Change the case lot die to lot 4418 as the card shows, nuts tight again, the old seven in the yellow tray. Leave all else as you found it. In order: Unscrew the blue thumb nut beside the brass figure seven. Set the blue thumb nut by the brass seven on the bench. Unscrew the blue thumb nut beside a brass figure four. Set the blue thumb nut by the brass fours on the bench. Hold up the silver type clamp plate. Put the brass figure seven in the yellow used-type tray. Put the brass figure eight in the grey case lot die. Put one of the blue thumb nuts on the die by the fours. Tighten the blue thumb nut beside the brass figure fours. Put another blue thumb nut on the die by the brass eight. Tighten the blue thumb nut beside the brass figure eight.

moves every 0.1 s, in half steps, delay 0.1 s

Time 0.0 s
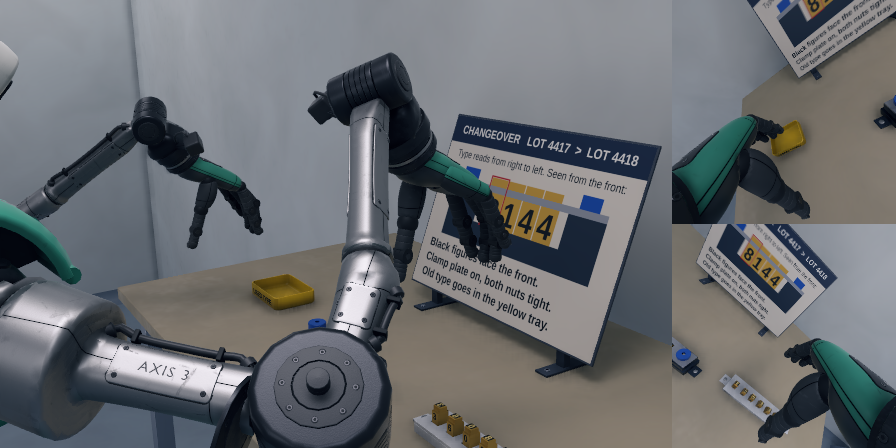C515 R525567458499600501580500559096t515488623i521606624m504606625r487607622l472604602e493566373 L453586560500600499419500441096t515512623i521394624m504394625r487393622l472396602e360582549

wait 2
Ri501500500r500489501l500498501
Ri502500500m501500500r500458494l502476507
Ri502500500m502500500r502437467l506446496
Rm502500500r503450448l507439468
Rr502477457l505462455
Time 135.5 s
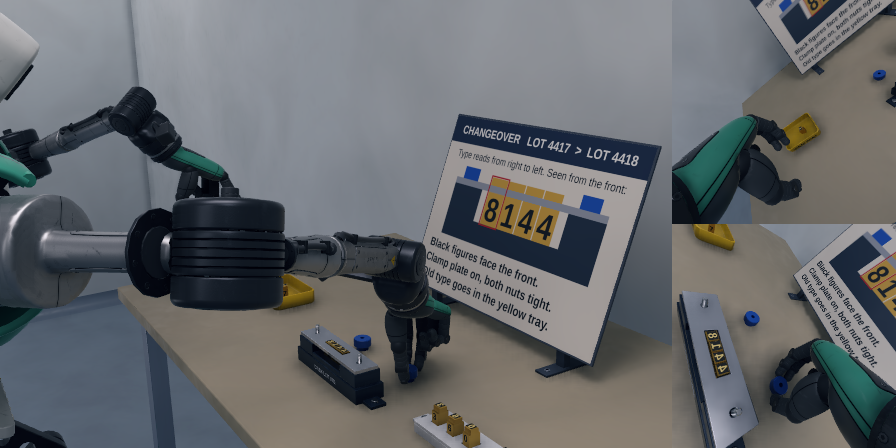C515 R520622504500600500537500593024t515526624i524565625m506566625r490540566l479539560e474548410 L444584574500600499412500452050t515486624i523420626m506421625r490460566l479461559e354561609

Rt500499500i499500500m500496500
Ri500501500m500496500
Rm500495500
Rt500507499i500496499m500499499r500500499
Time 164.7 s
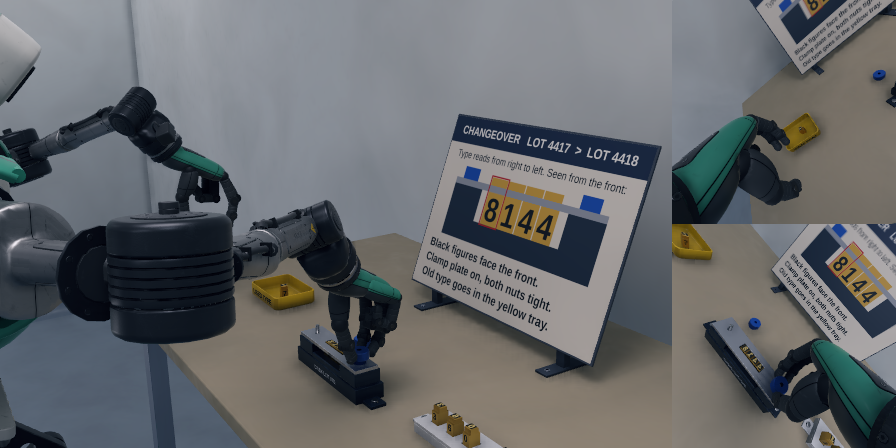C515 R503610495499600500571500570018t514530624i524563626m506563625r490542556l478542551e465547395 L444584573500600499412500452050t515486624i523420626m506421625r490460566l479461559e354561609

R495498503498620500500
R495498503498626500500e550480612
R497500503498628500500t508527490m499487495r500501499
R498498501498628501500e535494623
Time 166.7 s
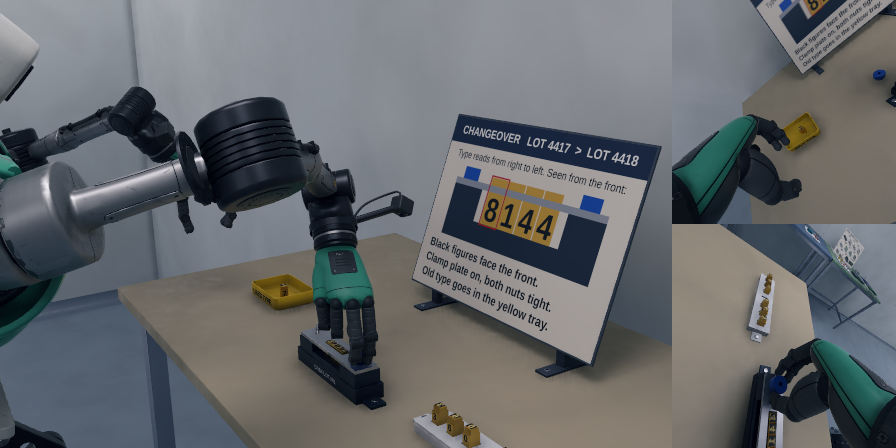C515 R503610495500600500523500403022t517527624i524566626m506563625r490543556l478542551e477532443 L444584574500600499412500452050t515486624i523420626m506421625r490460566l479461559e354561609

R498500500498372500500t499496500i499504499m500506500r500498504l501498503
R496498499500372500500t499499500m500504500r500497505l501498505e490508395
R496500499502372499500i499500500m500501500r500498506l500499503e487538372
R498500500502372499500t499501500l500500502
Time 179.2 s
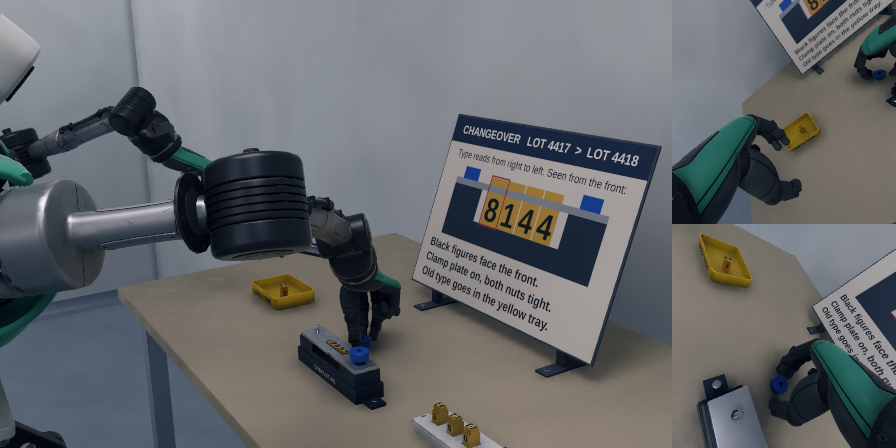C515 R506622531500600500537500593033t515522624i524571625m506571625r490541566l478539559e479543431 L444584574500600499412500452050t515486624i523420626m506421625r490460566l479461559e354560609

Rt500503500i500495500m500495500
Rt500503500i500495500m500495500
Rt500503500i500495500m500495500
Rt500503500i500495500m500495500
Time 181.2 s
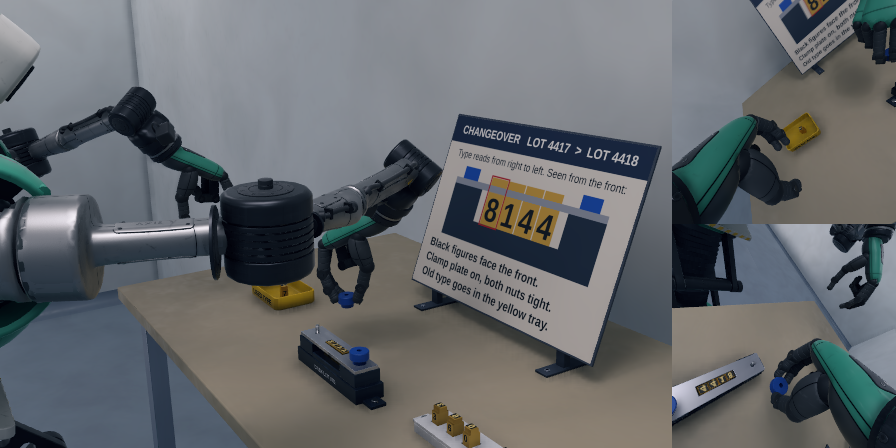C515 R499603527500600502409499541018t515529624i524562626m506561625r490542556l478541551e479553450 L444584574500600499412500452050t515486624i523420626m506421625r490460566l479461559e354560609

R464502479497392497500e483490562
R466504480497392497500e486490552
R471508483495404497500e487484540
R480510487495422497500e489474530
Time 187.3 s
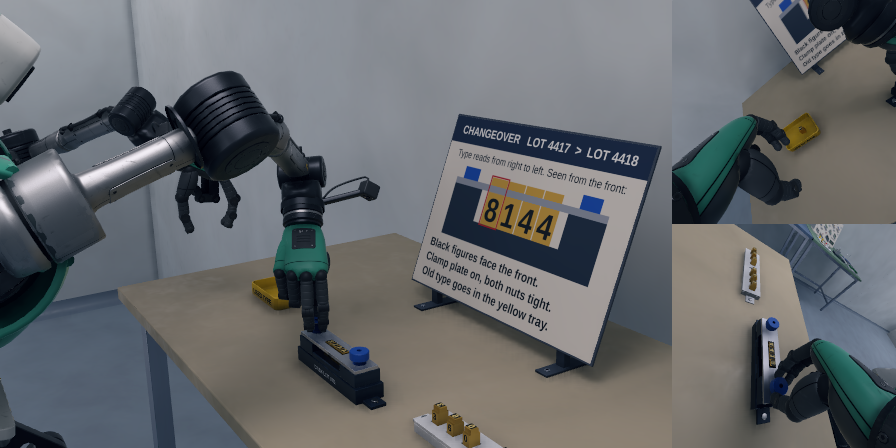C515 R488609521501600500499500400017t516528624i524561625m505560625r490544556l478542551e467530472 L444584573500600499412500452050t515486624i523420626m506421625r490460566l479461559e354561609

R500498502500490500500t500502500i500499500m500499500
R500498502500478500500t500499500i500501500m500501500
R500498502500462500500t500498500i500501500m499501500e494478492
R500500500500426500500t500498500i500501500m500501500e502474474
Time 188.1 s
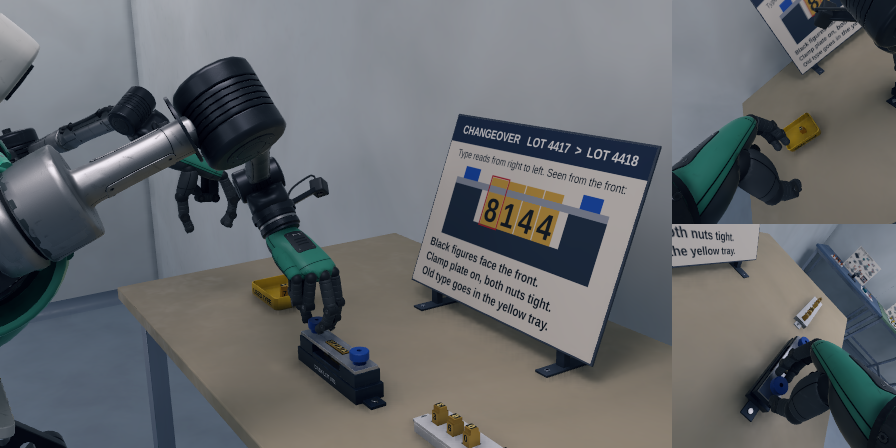C515 R489609521500600500573500432029t516523624i524568626m505567626r490543557l478542552e470525463 L444584574500600499412500452050t515486624i523420626m506421625r490460566l479461559e354560609

R499498498500372498500m501501500r500498506l501498505e509470401
R497500497500372500500t500501500r500499505l500500503
R496500499500372500500r500499505e517520375
R498500500500372500500r500500502l500500502e521558365
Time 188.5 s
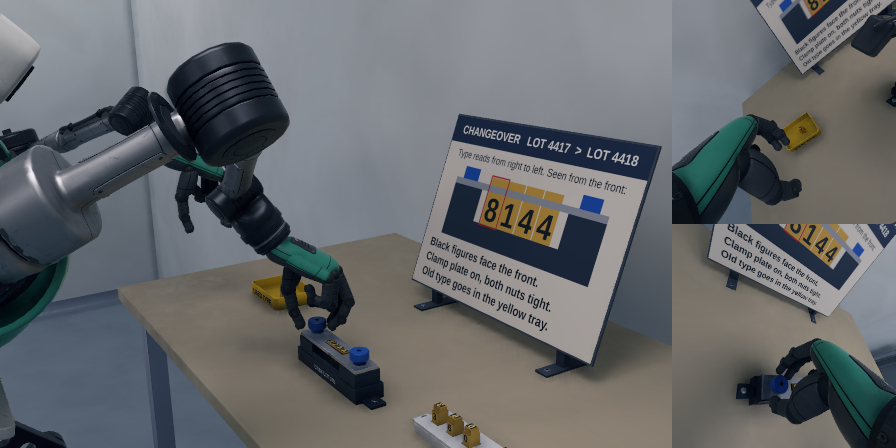C515 R488609521500600499599500514031t515524624i524570626m506570625r490540564l478540557e472521444 L444584574500600499412500452050t515486624i523420626m506421625r490460566l479461559e354561609

R500500498502376499500r500500501l501499502
R503498497502392499500
R502498499502412500500e493512451
R502498500502424500500
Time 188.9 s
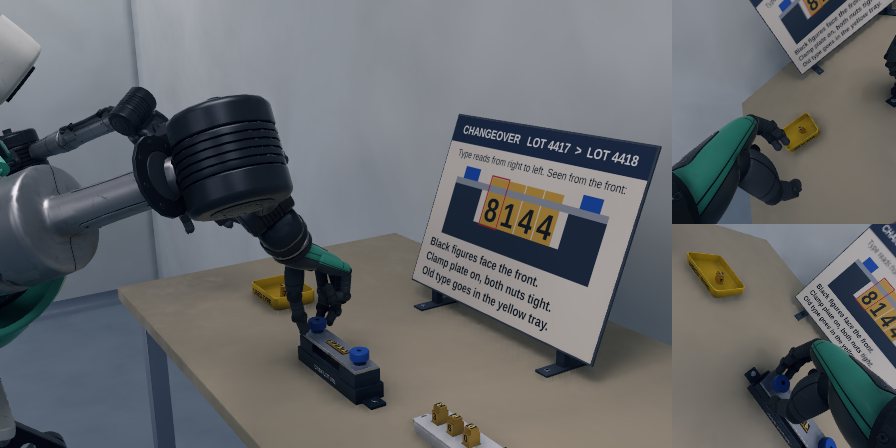C515 R488609521501600499558500581030t515524624i524570626m506570625r490540566l479539559e474530422 L444584573500600499412500452050t515486624i523420626m506421625r490460566l479461559e354561609

R503498503502428500500
R506498501502428500500
R506498499502430500500
R504502499502428500500
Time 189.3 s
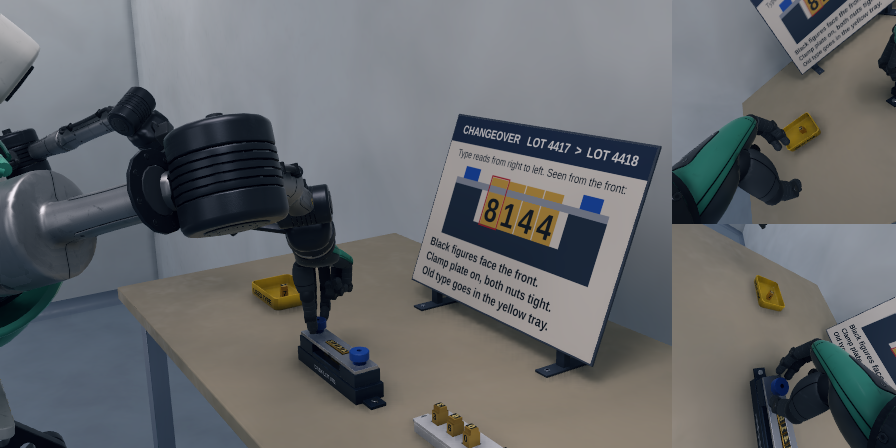C515 R488609521501600499511501599030t515524624i524570626m506570625r490540566l479539559e474533418 L444584574500600499412500452050t515486624i523420626m506421625r490460566l479461559e354561609

R502502500500418500500
R500500500498406500500
R500500500498392500500e519544566
R501500502498382500500
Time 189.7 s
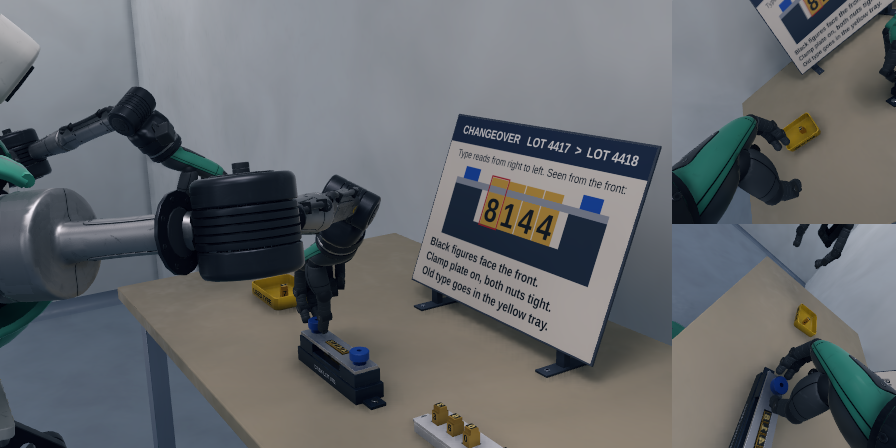C515 R489609521500600500454501589030t515524624i524570626m506570625r490540566l479539559e477544421 L444584573500600499412500452050t515486624i523420626m506421625r490460566l479461559e354561609

R501500502500374500500e512520616
R500500502498372500500
R500500502499370498500e490504629
R498502501497370497500
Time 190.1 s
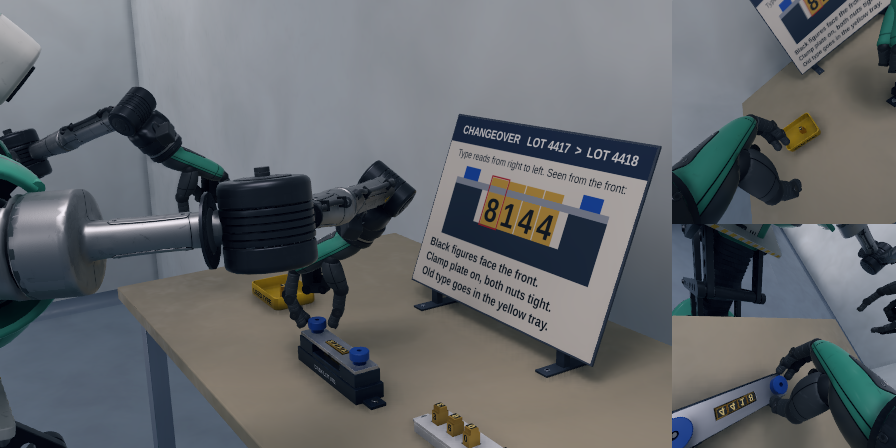C515 R489609521500600501403499523030t515524624i524570626m506570625r490540566l479539559e480550441 L444584574500600500412500452050t515486624i523420626m506421625r490460566l479461559e354561609

R500500500497370497500e472492611
R500500500497370495500
R502496500497396495500
R502498500497444497500
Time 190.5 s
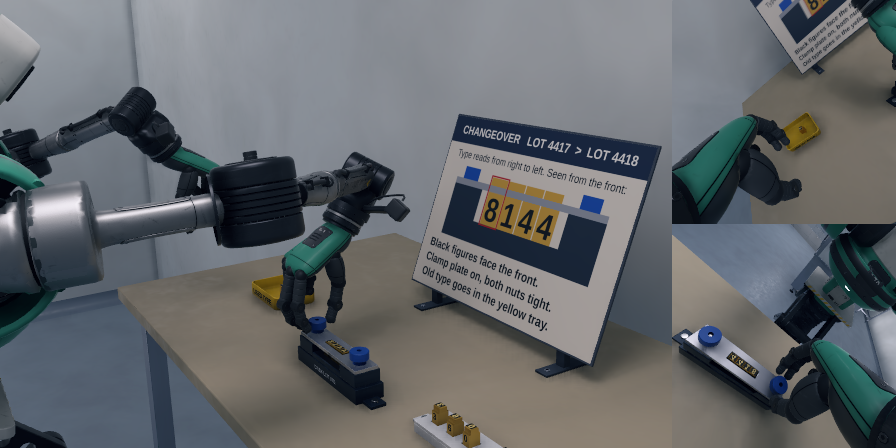C515 R488609522499600502421500439030t515524624i524570626m506570625r490540566l479539559e476549463 L444584574500600499412500452050t515486624i523420626m506421625r490460566l479461559e354561609

hold
hold
hold
R498498500499502498500t500503500i500496500m500497500
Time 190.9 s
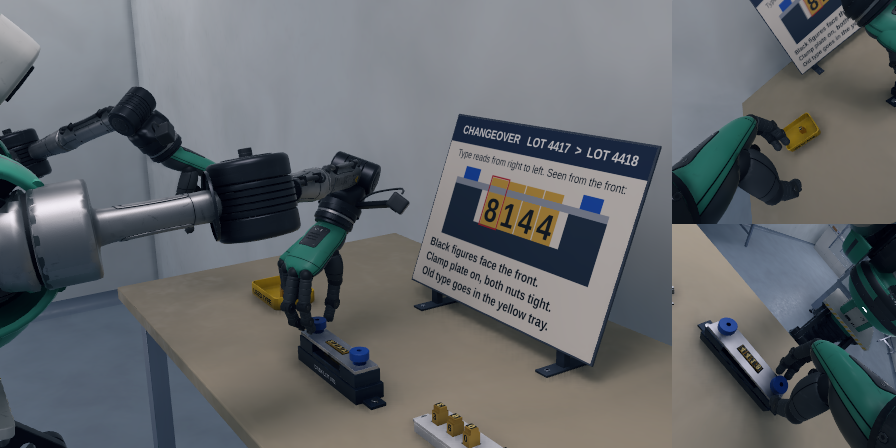C515 R489609522499600500430500428030t515524624i524570626m506570625r490540566l479539559e474549467 L444584573500600499412500452050t515486624i523420626m506421625r490460566l479461559e354561609

R498498500499504498500t500505500i500494500m500495500
R500500498500508500500t500505500i500493500m500495500
R500500498500512500500t500505500i500493500m500495500
R500500498500520500500t500499500i499499499m500495500
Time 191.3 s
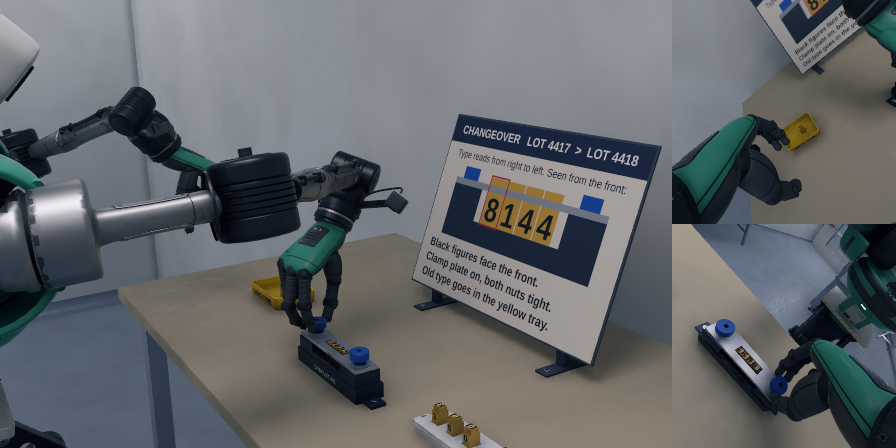C515 R489609522500600500428500431022t515528625i524565626m506565626r490540566l479539559e474549466 L444584574500600499412500452050t515486624i523420626m506421625r490460566l479461559e354561609

R500500500500534500500t501506498i499495498m500497498e506500485
R502502500502570500500t502518495i498490497m500493497r500500498l500500498
R502500500502604500500t504528490i498486495m500489494r500500497e522504431
R500500498501624502500t504528490i497485495m500488495l501500497
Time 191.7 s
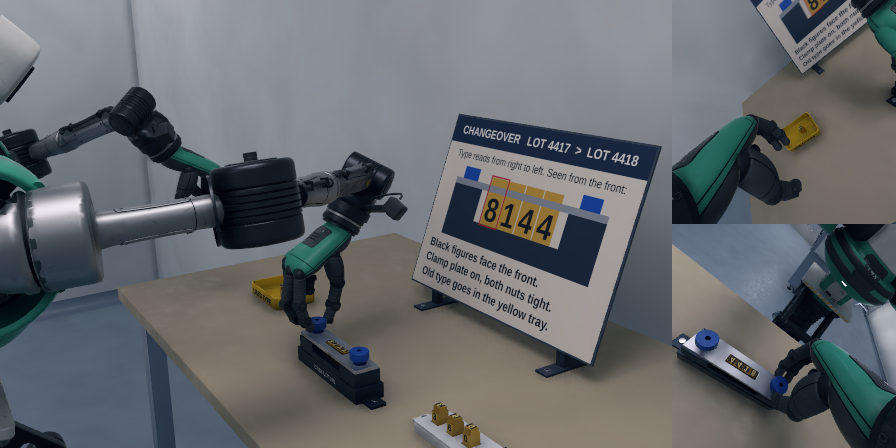C515 R489609522501600500408500460019t514529624i524563626m506563625r490540565l479539558e476550463 L444584574500600499412500452050t515486624i523420626m506421625r490460566l479461559e354561609

R500498498501628502500i497484495m499487495r500500497e521496386
R500498498502630500500r500500497l501501498
R500498498502630500500l500500498e503484373
R499500498504630501500i497484494r500500497l500500498
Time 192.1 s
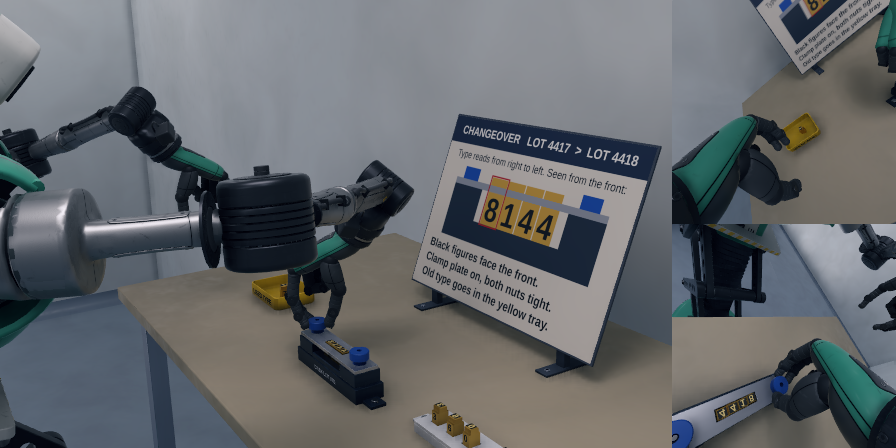C515 R489609521501600498411501545018t514530624i524563626m505563625r491540561l479540555e480549442 L444584574500600499412500452050t515486624i523420626m506421625r490460566l479461559e354561609

R500498498504626501500e483470389
R498498500504610501500t505527489r500500497l500501498
R498498500504594501500e481446450
R498498500504584501500
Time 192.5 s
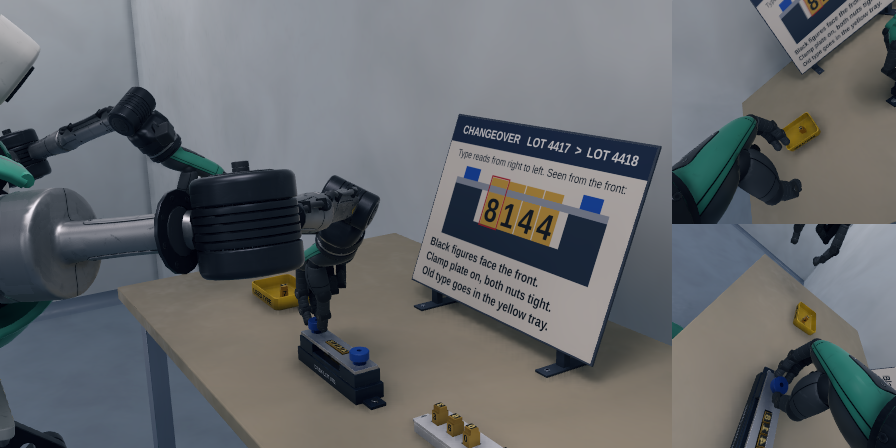C515 R489610521500600499472501596017t513530624i524562626m505562625r491540558l479540553e477544421 L444584574500600499412500452050t515486624i523420626m506421625r490460566l479461559e354561609

R498498500502578500500r499501499l500501499e481426495
R496498499502572500500e484440507
R496500499500570500500e492468506
R496502499498572501500t506527490r500501499l500501499e505512505
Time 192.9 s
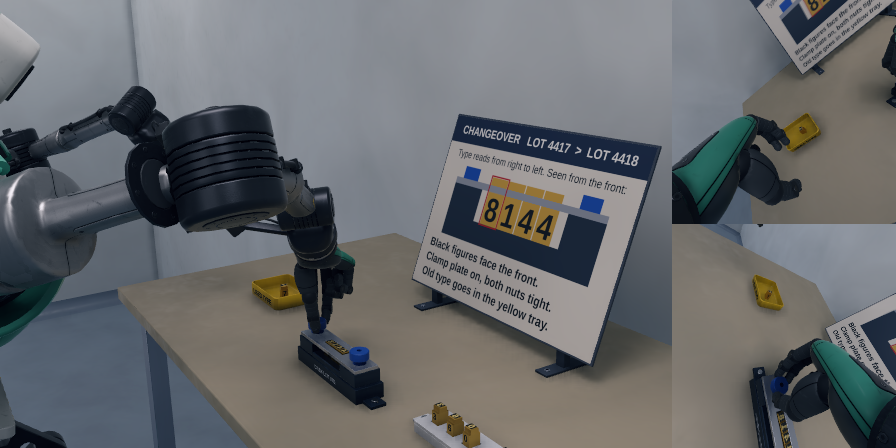C515 R489610521500600500524500597017t513530624i524563626m505563625r490541557l478541552e474531418 L444584574500600499412500452050t515486624i523420626m506421625r490460566l479461559e354561609

R496502499498584501500e517548506
R499502498500598500500e521550525 Le500498500
R499502498500612500500m501487494r500502499
R499502498498622500500
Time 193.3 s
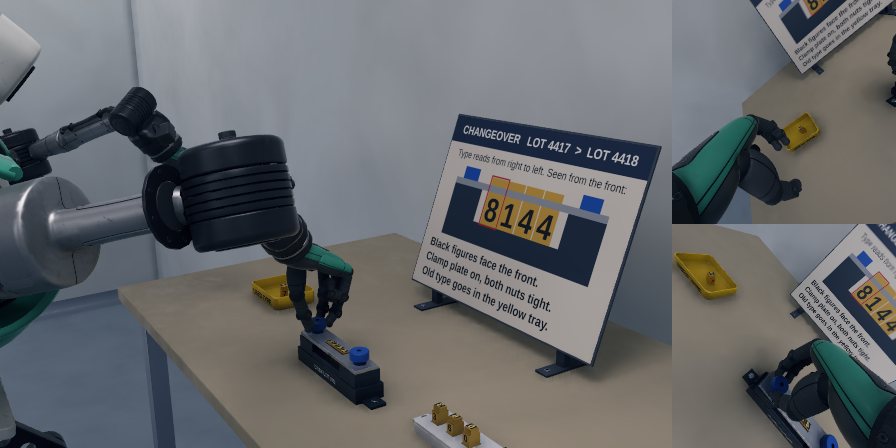C515 R489609521500600501575500566017t514531624i524563626m505563625r490542556l478542551e476537420 L444584574500600499412500452050t515486624i523420626m506421625r490460566l479461559e354561609

R499502498498628501500e512498616
R499502498498630501500e502494622 Le500500500
R500502500498630501500e494500622
R500500500498630501500e488510614
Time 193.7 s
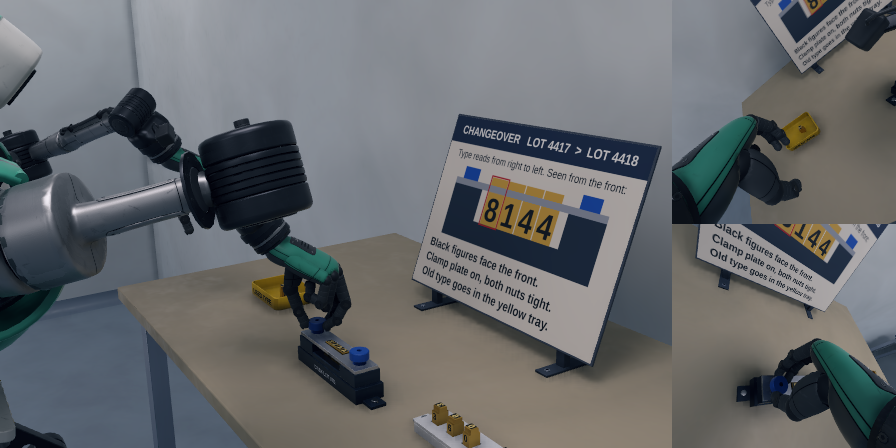C515 R489609521500600501599500485018t515530624i524563626m507563625r490543556l478542551e478537440 L444584574500600499412500452050t515486624i523420626m506421625r490460566l479461559e355561609

R498502500498630501500e477494608
R498500500498628501500e466474601
R500498500498610501500e470480575
R500498500500586502500
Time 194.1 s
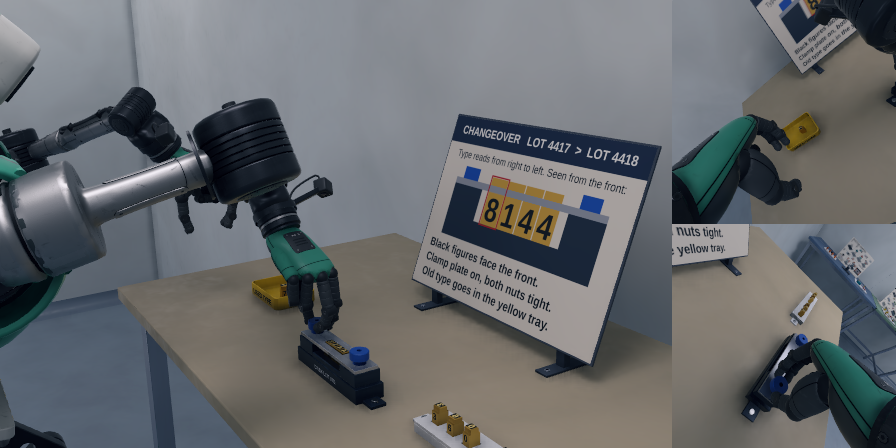C515 R488609522500600500551500414018t515530624i524563626m507563625r490543556l478542551e474535461 L444584574500600499412500452050t515486624i523420626m506421625r490460566l479461559e354561609

R500498500500568502500
R498500500500560502500e477480536
R498498500500548500500e462448540 Le498494500
R500496500500526498500
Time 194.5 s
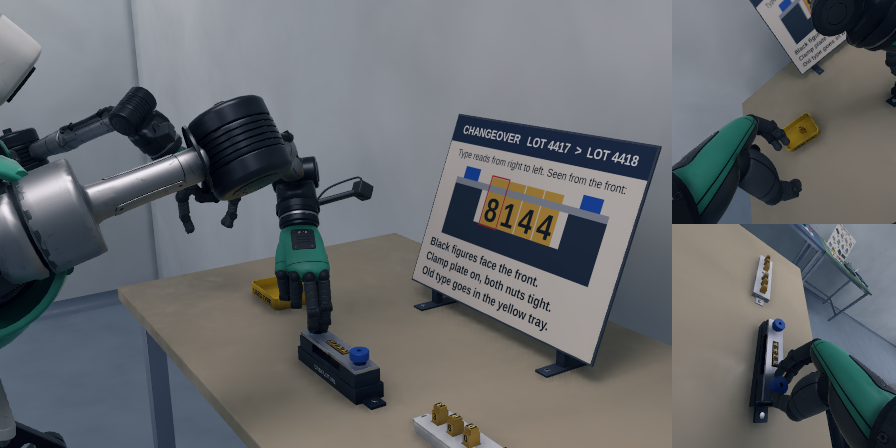C515 R488609522500600500506500400018t515530624i524563626m507563625r490543556l478542551e471535469 L444584573500600500412500452050t515486624i523420626m506421625r490460566l479461559e354561609

hold
hold
hold
hold
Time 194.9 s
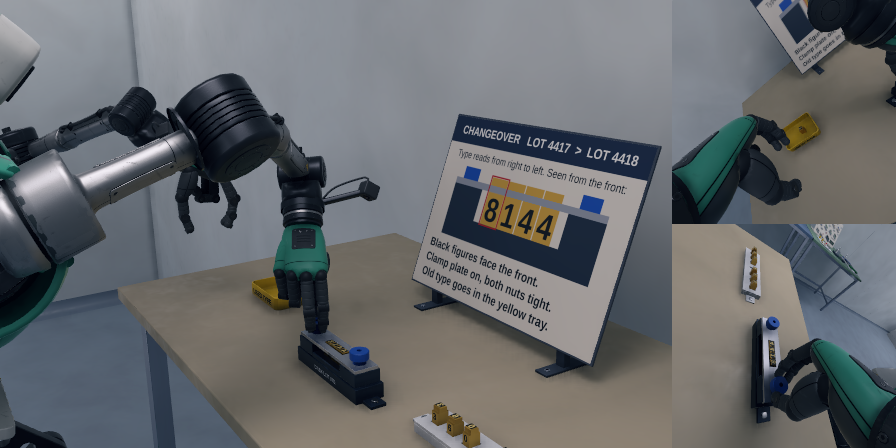C515 R488609522500600500499500400018t515530624i524563626m507563625r490543556l478542551e468530472 L444584574500600499412500452050t515486624i523420626m506421625r490460566l479461559e354560609

hold
R500498500500496500500t502514496i499492498m499493497
R500498500500490500500t500499500i500499500m500499500
R500498500500478500500i500501500m500501500
R500498500500462500500t500499500i499502500m501502500e496480491
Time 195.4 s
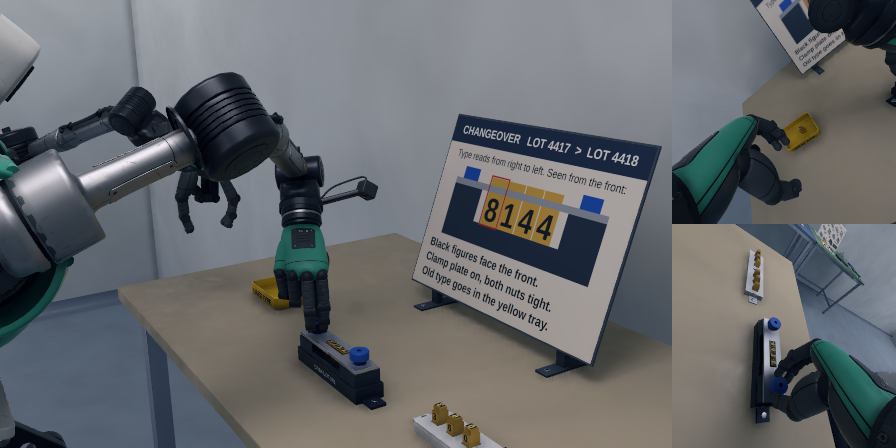C515 R488609522500600500504500400020t515528624i525564626m506563626r490543556l478542551e468530472 L444584574500600499412500452050t515486624i523420626m506421625r490460566l479461559e354560609

R500500498500428500500t500499500i499502500m500502500
R499502496500394500500t500498500i500502500m500503500e519482447
R499502496500376500500t500496500i500504500m500505500r500498504l500498503
R499500498500372498500m500504500l500499503
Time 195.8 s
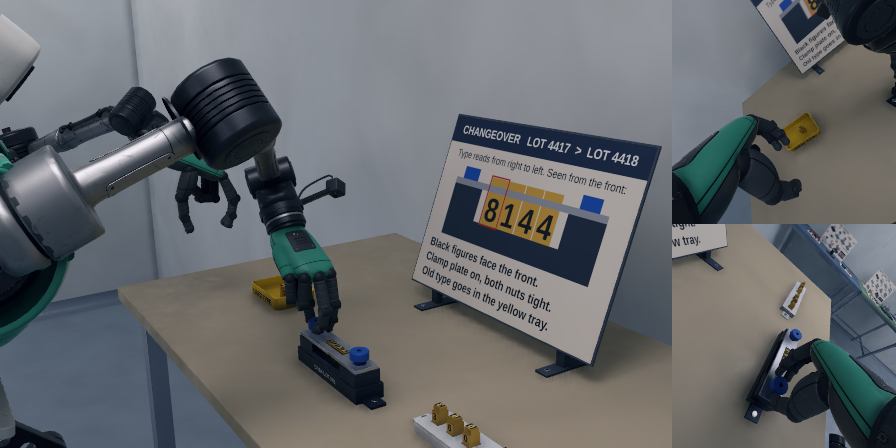C515 R488609521500600500556500417025t515526624i524567626m506566626r490543556l478542551e468526467 L444584574500600499412500452050t515486624i523420626m506421625r490460566l479461559e354560609

R499502498500372498500t500499500r500498507l501498506
R499502498500372498500l500499503
R499500498500372500500l500500503
R498498500500372500500r500500502l500500502e515516376
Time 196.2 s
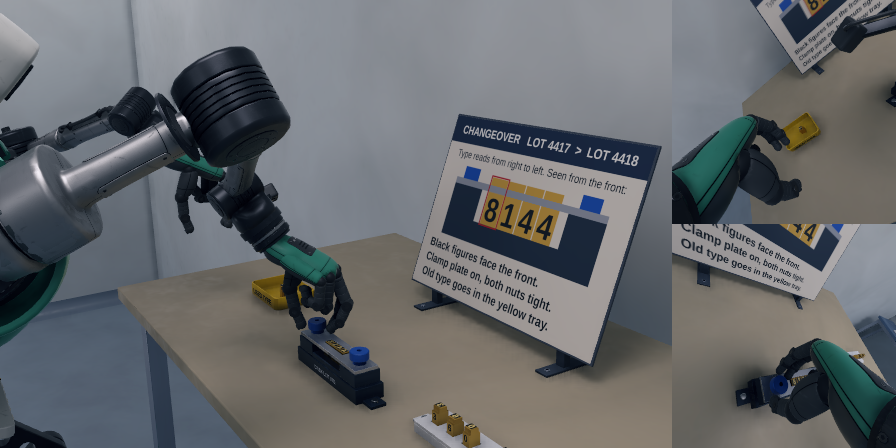C515 R489610521500600500600500491030t515524624i524570626m506570626r490540563l478540556e472522450 L444584574500600499412500452050t515486624i523420626m506421625r490460566l479461559e354560609

R496500499500374500500r500500502e516546372
R498500500502378499500r500500502
R502498499504394499500r500500502l501500501
R502498500502412499500
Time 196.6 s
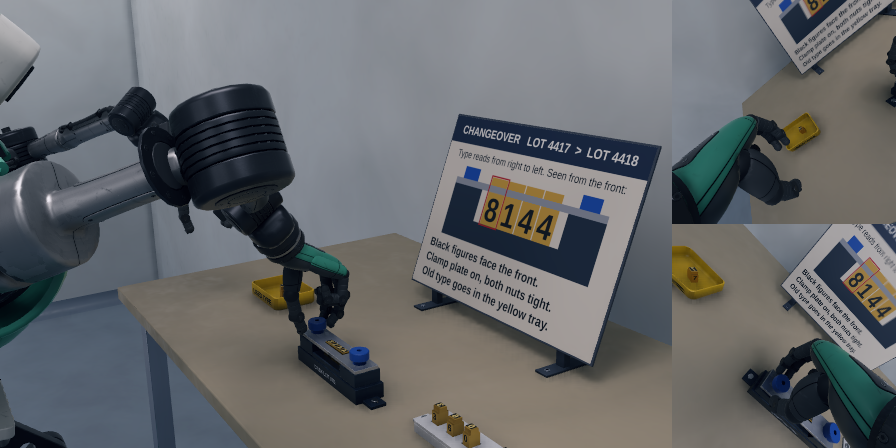C515 R488610521500600499571501570030t515524624i524570626m506570626r490540565l478540558e474528426 L444584573500600499412500452050t515486624i523420626m506421625r490460566l479461559e354560609

R502498500502422500500
R501498502502426500500l500499501
R506498501502430500500
R504498499502430500500
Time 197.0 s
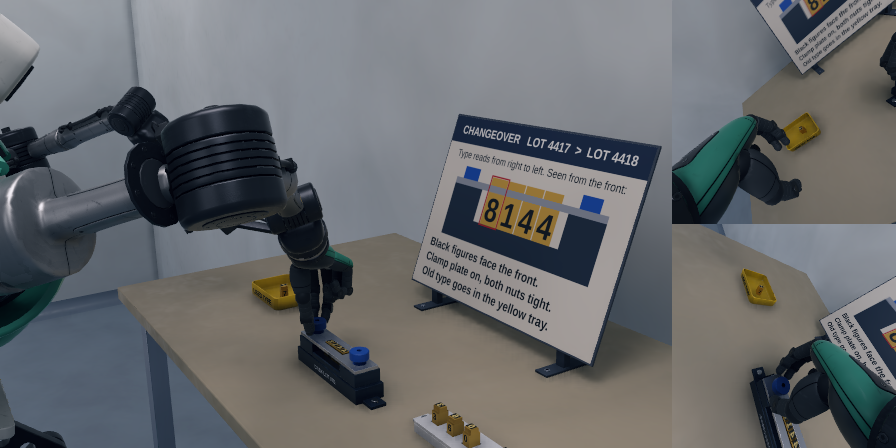C515 R488610521501600499524500597030t515524624i524570626m506570626r490540566l479539559e474531419 L444584574500600499412500452050t515486624i523420626m506421625r490460566l479461559e354560609

R504500499500428500500
R502500499500418500500
R502502500498406500500
R502502500500394500500e520544564
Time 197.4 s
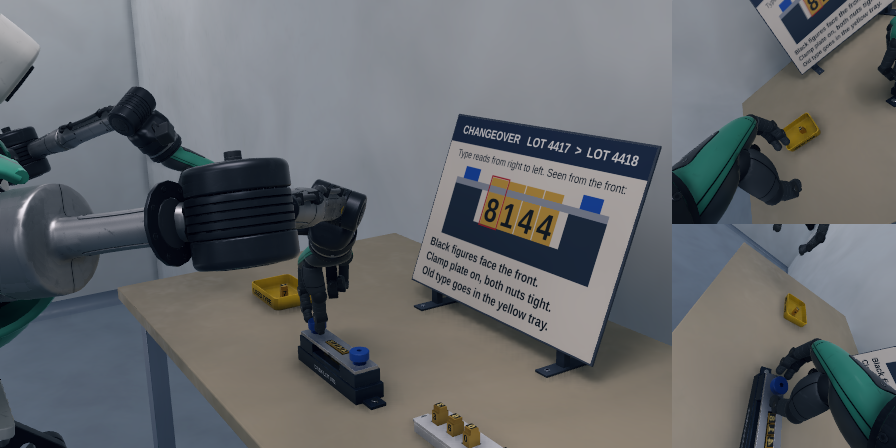C515 R489609521500600500472501596030t515524624i524570626m506570626r490540566l479539560e476541419 L444584573500600500412500452050t515486624i523420626m506421625r490460566l479461559e354560609

R501500502500382498500
R500500502500374498500e513522612
R500500502499372498500
R500500502497372497500e492508630
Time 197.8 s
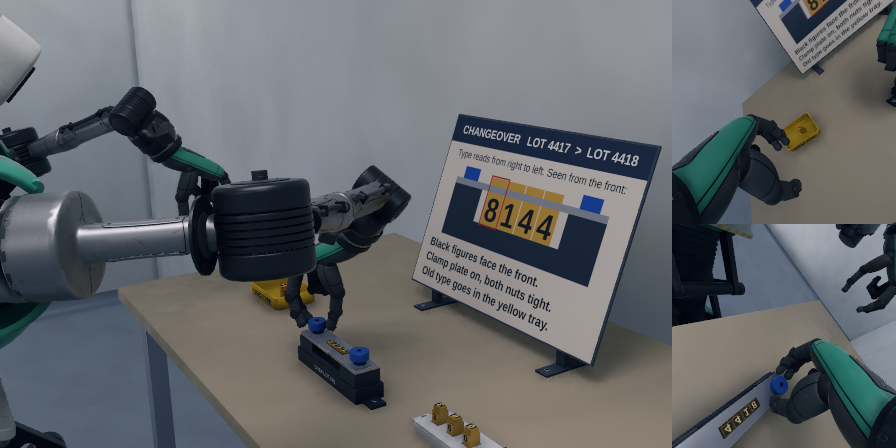C515 R489610521500600501411500545030t515524624i524570626m506570626r490540566l479539560e480549434 L444584574500600500412500452050t515486624i523420626m506421625r490460566l479461559e354560609

R500500500497370497500
R500500500497370497500e473494613
R500500500497370497500
R500498500495392495500
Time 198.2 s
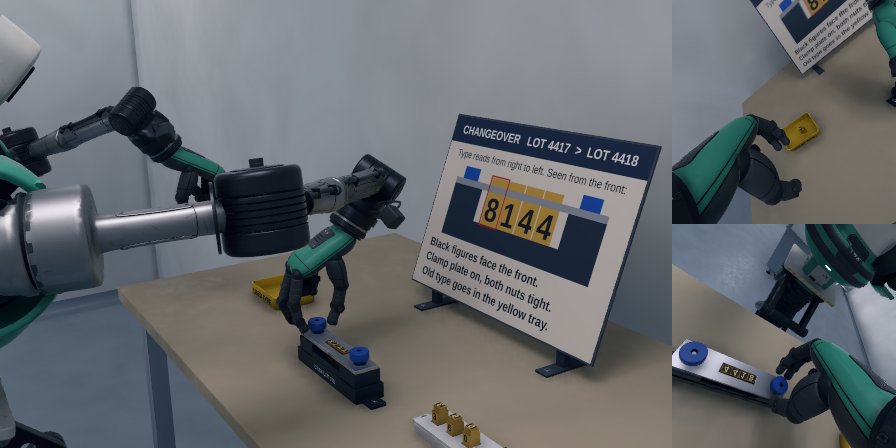C515 R489610522499600502409500459030t515524624i524570626m506570626r490540566l479539560e477551458 L444584574500600500412500452050t515486624i523420626m506421625r490460566l479461559e354560609

R500498500495440495500
R502498499497480495500
hold
hold
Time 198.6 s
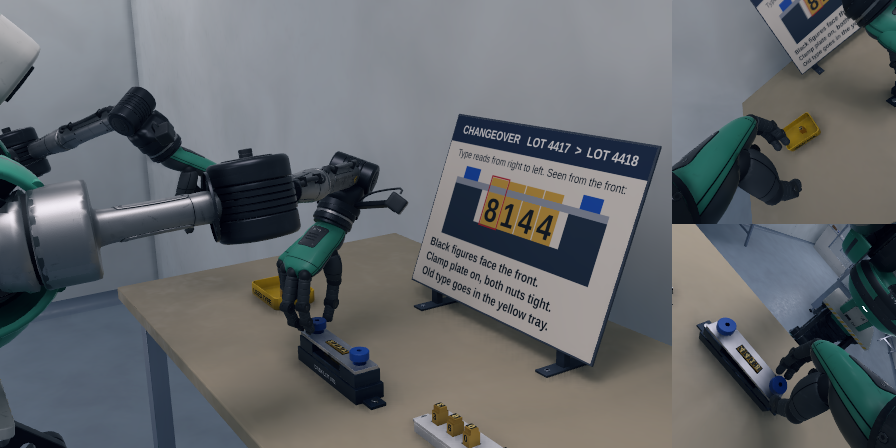C515 R488609522500600500430500428030t515524624i524570626m506570626r490540566l479539560e475549466 L444584574500600499412500452050t515486624i523420626m506421625r490460566l479461559e354560609

R500500500498502500500t500502500i500495500m500497500
R500500500500504500500t500505500i500492500m500494500
R500500500500508500500t500505500i500492499
R500500498500510500500t500505500i500497499m500494500
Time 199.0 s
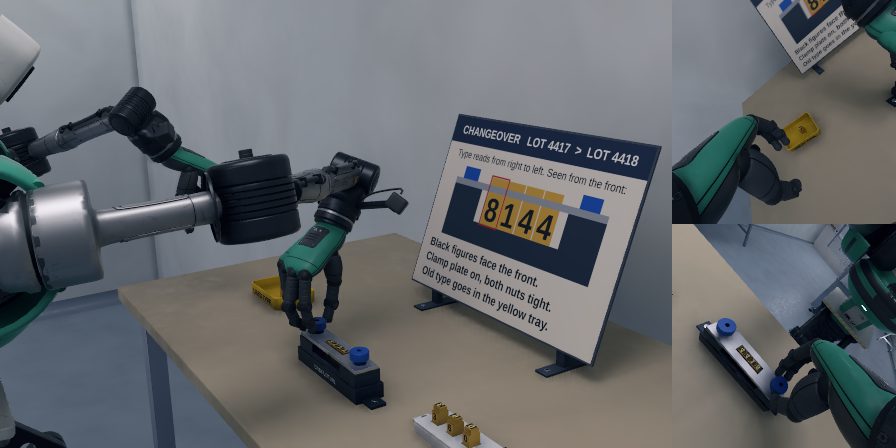C515 R489609522500600500429500430023t515527624i524565626m506566626r490540566l479539560e474550466 L444584574500600499412500452050t515486624i523420626m506421625r490460566l479461559e354560609

R500500500500520500500t500501500i499496499m500498499e501496494
R502500500500534500500t501512497i499491498m500495498r500500498l500501499
R502500500500570500500t503522492i498487496m499490495r500500497l501500497
R500500500502604500500t504526491i497485495m499487495l501500497e523506429
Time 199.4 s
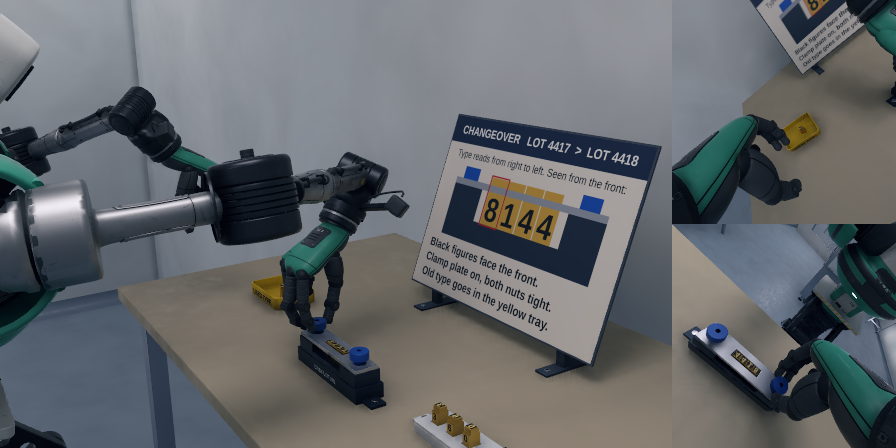C515 R489609522500600499417500444020t514529624i524563626m506564626r490540565l479539559e475549465 L444584574500600499412500452050t515486624i523420626m506421625r490460566l479461559e354560609

R500498498502624500500t504525490i497484494m499487494r500500497l501500497
R500498498502628500500t504526490r500500497l501500497e522496382
R500498498504630501500
R500498500504630501500r500500497l500500498e503486371
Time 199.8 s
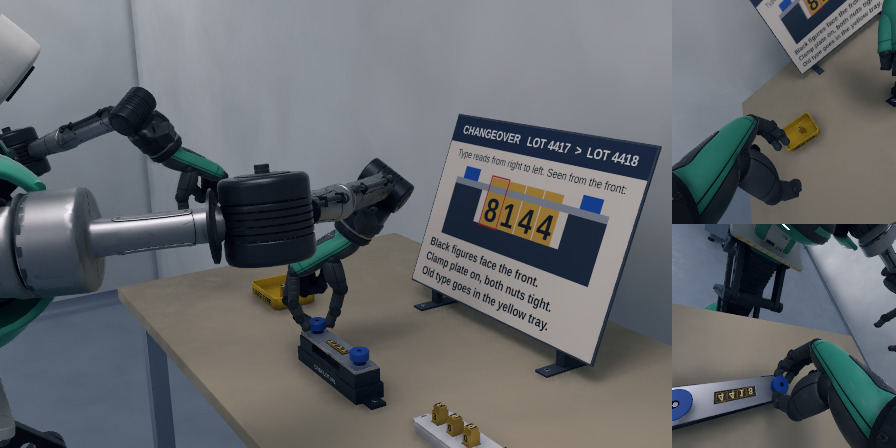C515 R489610521501600499403501524017t514530624i525562626m505563625r490540561l480539555e479550448 L444584573500600499412500452050t515486624i523420626m506421625r490460566l479461559e354560609

R500498498504630501500
R499498498504626501500r500500497l500500498e482466391
R498498500504610501500
R498498500504594501500e480444452
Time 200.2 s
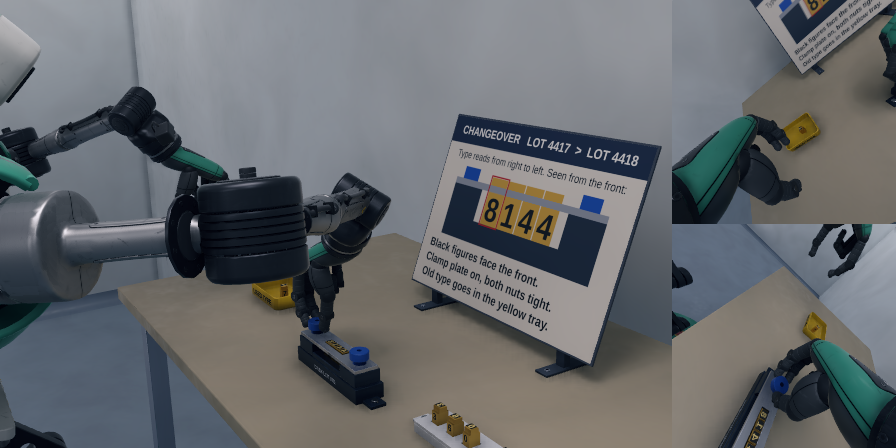C515 R489610521500600499457501590017t514530624i525562626m505563625r491540558l479539553e478546424 L444584574500600499412500452050t515486624i523420626m506421625r490460566l479461559e354560609

R498498500504584501500t505526490i496484494r499501499l500501499
R498498500502576500500
R496498499501572502500
R496500499500570502500t506526490r500501499l500501499e492468506
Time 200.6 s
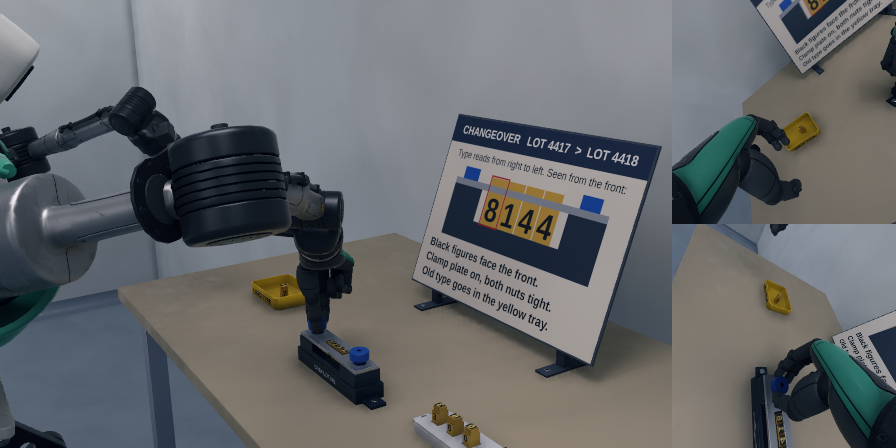C515 R489610521500600500512500599017t514530624i524562626m505563625r490541557l479540552e475535418 L444584574500600499412500452050t515486624i523420626m506421625r490460566l479461559e354560609

R496500499498572501500e503506503
R496500499498584501500e517548506
R499500498500598500500r500502499l500501500e521550525 Le500500500
R499502498500612500500
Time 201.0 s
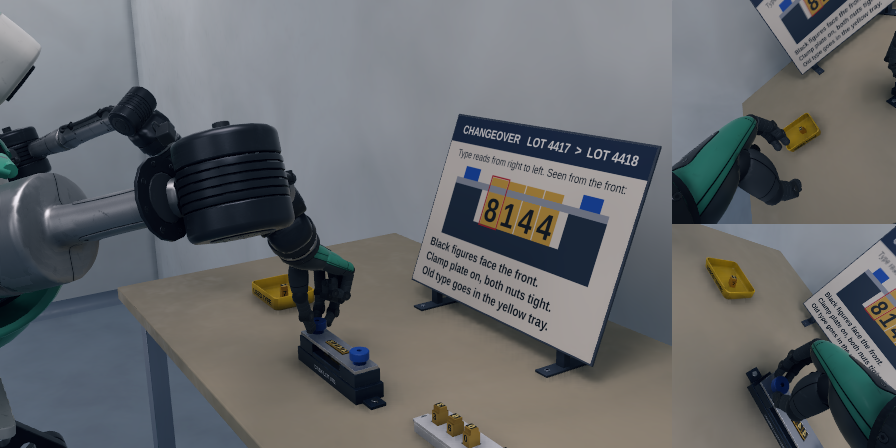C515 R489610521499600500562501579017t513531624i524563626m505563625r490542556l478541551e475535419 L444584574500600499412500452050t515486624i523420626m506421625r490460566l479461559e354560609

R499502498498622500500
R500502498498628501500e512498616
R500502498498630501500e502490624
R500500498498630501500
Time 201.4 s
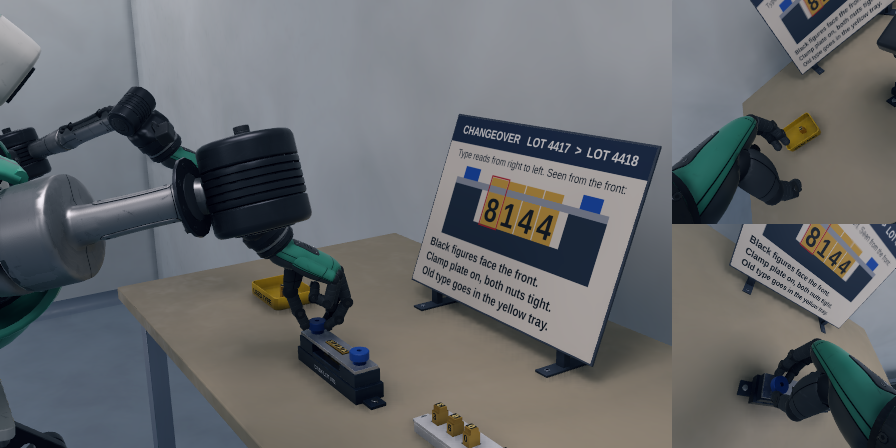C515 R489610521500600502600500507017t515530624i524563626m505563625r490543556l478542551e478538434 L444584574500600499412500452050t515486624i523420626m506421625r490460566l479461559e354560609

R500500498496630501500e488510612
R498500500496630501500m500489496e476494609
R498498500498630501500e466472603
R498498500498612501500e470480577
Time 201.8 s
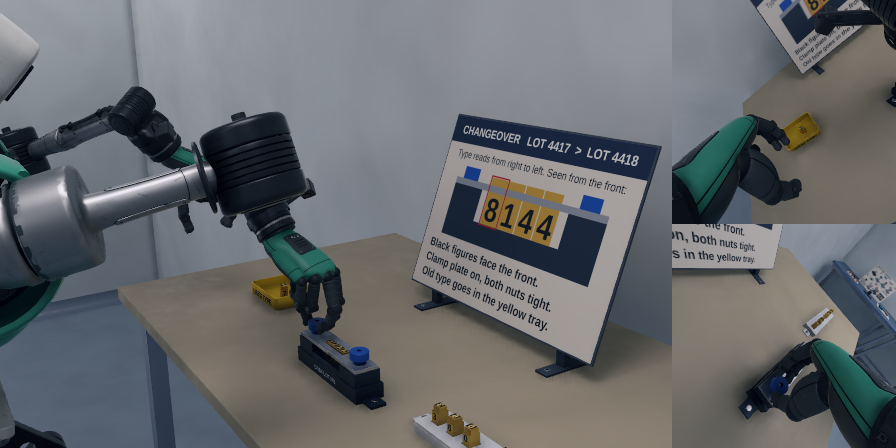C515 R489610522500600501568500427018t516530624i524563626m505562625r490543556l478542551e476538456 L444584574500600500412500452050t515486624i523420626m506421625r490460566l479461559e354560609

R500496500500586502500
R500498500500566502500
R496498499500560502500e477478536
R498498500500548500500e461446542 Le498498500
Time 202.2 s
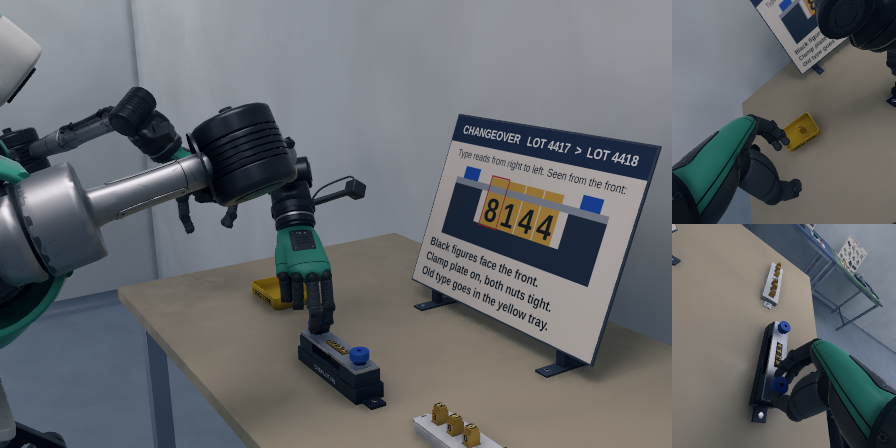C515 R489610522500600500516500401018t515530624i524563626m505562625r490543556l478542551e472537467 L444584574500600499412500452050t515486624i523420626m506421625r490460566l479461559e354560609

R500496500500526498500
R500496500
hold
Rt503527490
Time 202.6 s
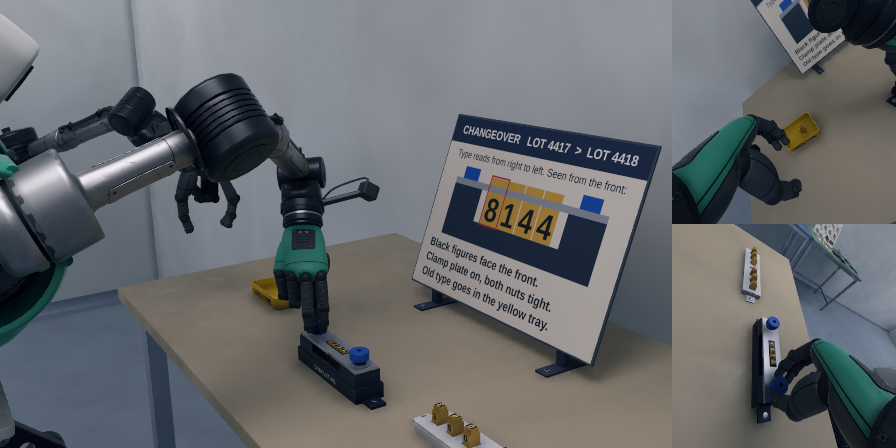C515 R488610522501600500499500400018t516530624i524563626m505562625r490543556l478542551e468530472 L444584574500600499412500452050t515486624i523420626m506421625r490460566l479461559e354560609

hold
hold
R498496500
R498494500
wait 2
R498496501500496500500t502520493i498487496m500492496
